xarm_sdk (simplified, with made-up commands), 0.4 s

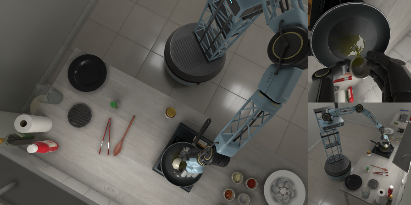R 629 752 186, 46 10 -88, 41 86 31, 45, tips 0 -37 176, 30 28 177, 0 31 178, -30 35 178. Camera 699 523 1260, -6 -12 -99, -92 40 1
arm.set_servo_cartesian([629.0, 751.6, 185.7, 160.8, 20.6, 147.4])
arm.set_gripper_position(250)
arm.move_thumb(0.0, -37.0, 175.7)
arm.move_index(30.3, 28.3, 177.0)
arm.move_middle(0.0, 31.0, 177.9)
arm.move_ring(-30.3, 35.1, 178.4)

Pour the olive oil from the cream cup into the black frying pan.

arm.set_servo_cartesian([629.7, 750.2, 180.5, 162.9, 34.3, 148.1])
arm.set_gripper_position(167)
arm.move_thumb(0.0, -30.2, 174.5)
arm.move_index(30.3, 28.9, 176.9)
arm.move_middle(0.0, 27.4, 176.9)
arm.move_ring(-30.3, 26.5, 176.6)
